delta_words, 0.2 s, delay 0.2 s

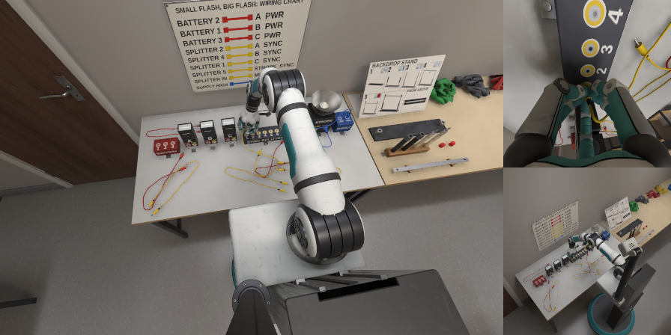R -26 918 669, -18 96 -21, -63 -28 -73, 6, tips 0 -9 141, 9 -3 141, 9 8 142, -9 8 142, -9 -3 141. Base. Camera 1741, 0 90 44, 100 0 0

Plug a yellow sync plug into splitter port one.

R left 1 down 2 tipaway 0 close 6t500499500i500499500m500500500r500499500l500499500 B500500500
